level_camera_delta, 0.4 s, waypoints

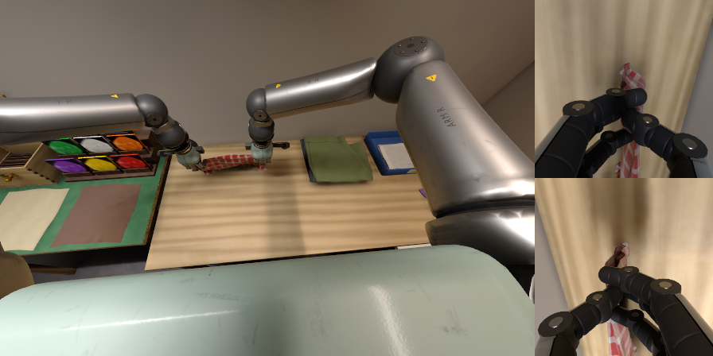R -20 579 454, -2 96 28, 7 28 -96, 0, tips 0 -10 143, 23 -13 140, 0 6 149, -23 -9 142. L -275 579 429, -3 96 28, -7 -28 96, 0, tips 0 7 142, 23 11 140, 0 -10 147, -23 6 144. Base. Head -5 58. Camera 1480, 0 85 53, 100 0 0

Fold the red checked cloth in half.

R500520460503500500500t500522487i500501500m500479490r500495497 L500520460503499500500t500481489i500500500m500518493r500506495 B500500500
